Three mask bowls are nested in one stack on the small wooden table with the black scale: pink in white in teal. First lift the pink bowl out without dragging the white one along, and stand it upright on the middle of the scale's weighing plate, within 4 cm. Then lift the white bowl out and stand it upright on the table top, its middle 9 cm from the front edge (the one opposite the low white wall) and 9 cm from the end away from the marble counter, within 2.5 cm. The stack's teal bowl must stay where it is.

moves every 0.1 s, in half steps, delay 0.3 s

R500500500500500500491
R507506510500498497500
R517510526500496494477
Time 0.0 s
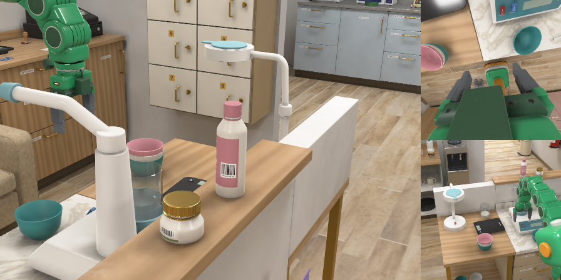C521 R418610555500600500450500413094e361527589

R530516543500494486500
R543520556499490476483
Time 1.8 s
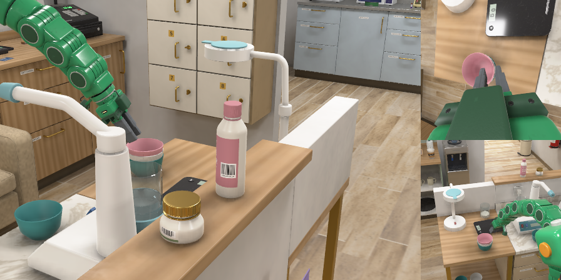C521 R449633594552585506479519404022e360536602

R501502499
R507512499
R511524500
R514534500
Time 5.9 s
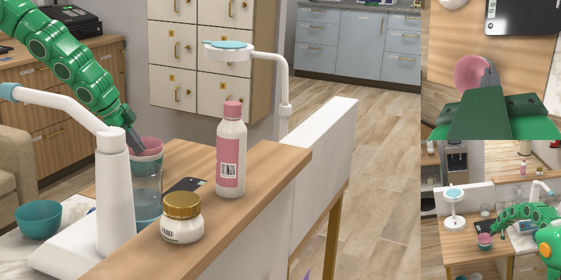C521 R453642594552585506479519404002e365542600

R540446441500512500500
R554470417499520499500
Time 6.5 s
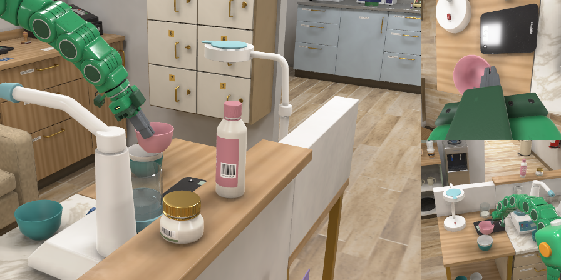C521 R462626580552585500469519407002e368537599

R558534410499530496500
R551552420499528496500
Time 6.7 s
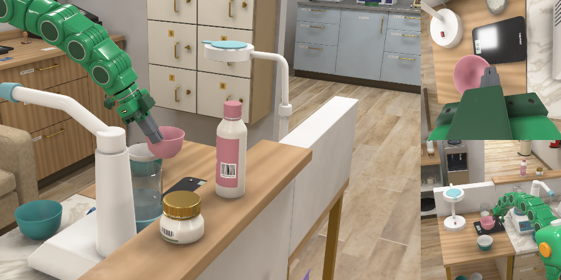C521 R469626569551586495459519411002e374541596

R538568438499524496500
R525572462499518496500
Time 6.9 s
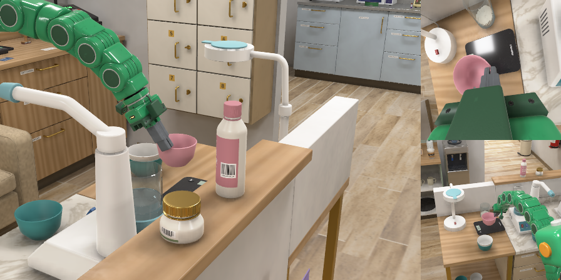C521 R477630557550586487447519418002e384551591

R512560483499510499500
R502540493
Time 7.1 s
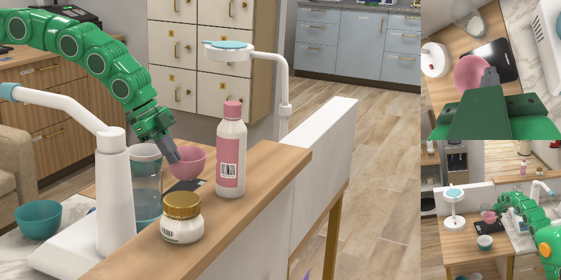C521 R481635551549585483441519422002e387555589

R500524497
R501512499
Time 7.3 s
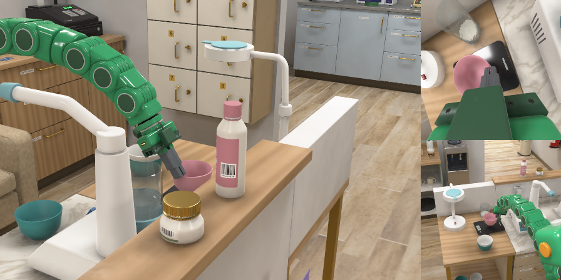C521 R483643548549585480437519425002e390561587

hold
hold
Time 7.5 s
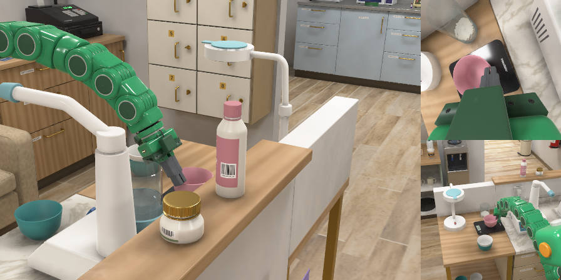C521 R483646547549585480436519425002e392564587

hold
R500500500500500500520
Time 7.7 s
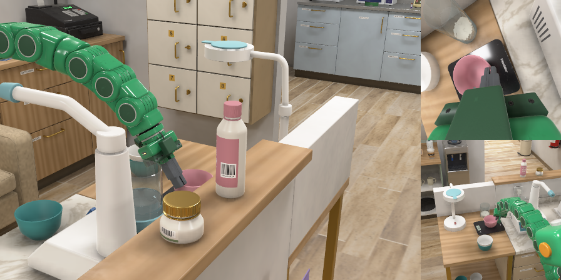C521 R483647547549585480436519425002e392565586

hold
hold
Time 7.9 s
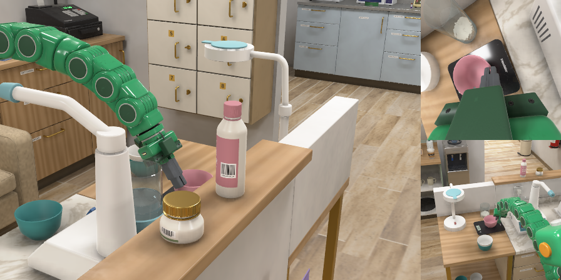C521 R483647547549585480436519425002e392565586

hold
R499490501
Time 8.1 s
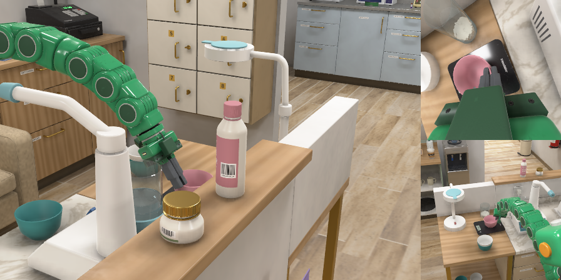C521 R483647547549585480436519425013e392565586

R494472503
R486456514500496500500
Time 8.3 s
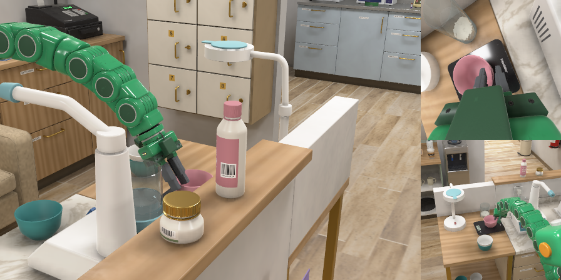C521 R483647547549585480436519425022e392565586

R470448535500490500500
R455454557500484500500
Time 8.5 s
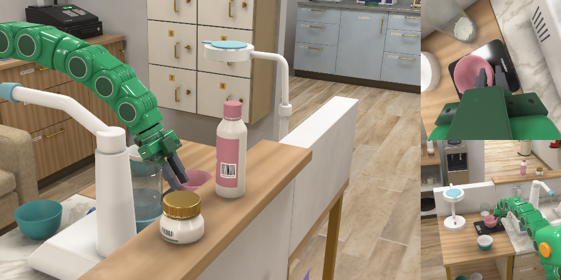C521 R483646547549585480436519425022e392565587

R444476577500476500500
R439490590501470501500
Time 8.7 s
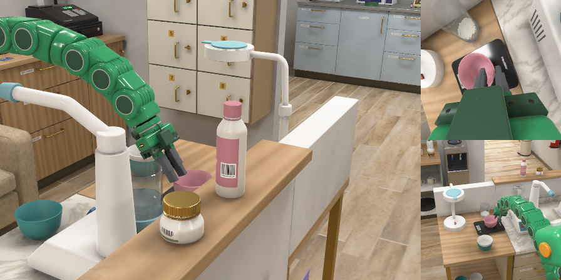C521 R480639551550585481439519423022e388558589

R438498594500466503500
R435500597500464503500
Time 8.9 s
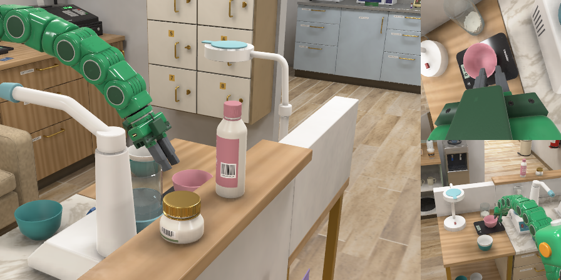C521 R474636559552584485446519418022e382551593

R434504595501466504500
R438502591503470503500
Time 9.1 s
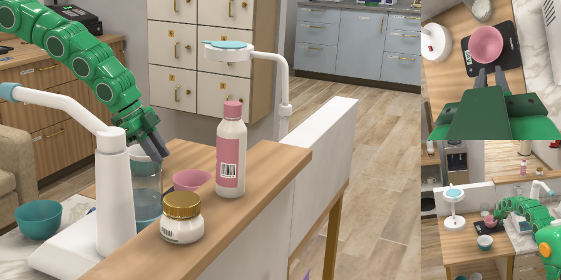C521 R469636566553584490453519414022e378548594

R444510583501476504500
R455510563500484503500
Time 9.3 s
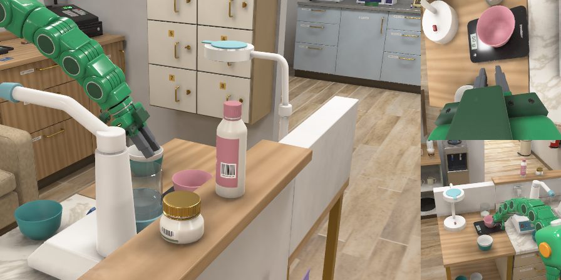C521 R462636576554584496465519408022e372544597

R471512539501490501500
R484512521
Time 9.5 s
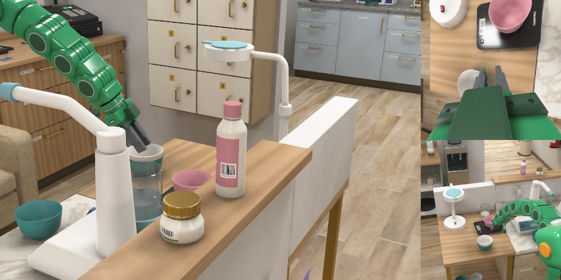C521 R456636586554584502474519405022e366541598

R491510511
hold
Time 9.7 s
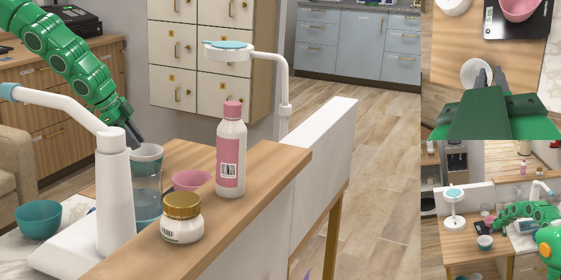C521 R452637592554584504478518404022e363539600

hold
R499500501
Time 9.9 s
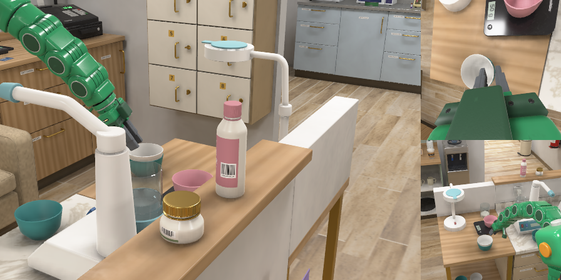C521 R450638593553584505479519404022e362539600

hold
hold
R506510500
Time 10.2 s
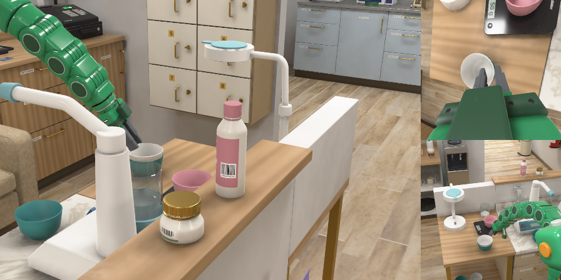C521 R450639594553585506480519404022e362539600

R510520499
R510530502500500503500
R508532503
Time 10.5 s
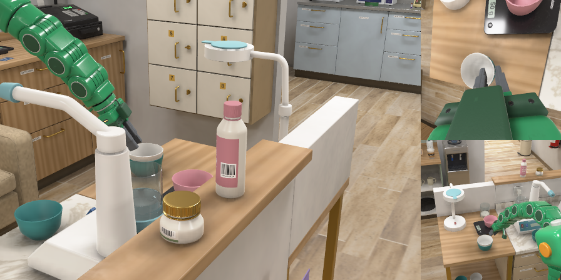C521 R450640594553585506480519404022e362540600

R506528503
R503520503
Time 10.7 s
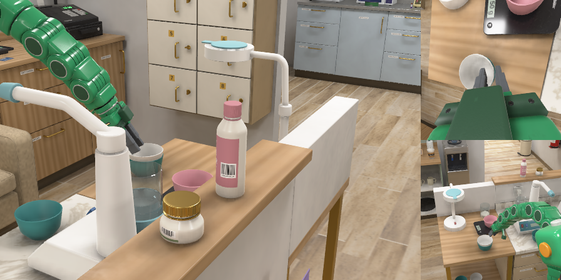C521 R451642594553585506479519404022e363541600

R500510503
R500504500
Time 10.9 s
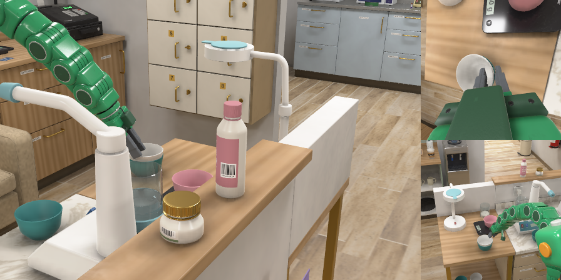C521 R452646594552586506479519404022e366543600

hold
R500500500500500500478
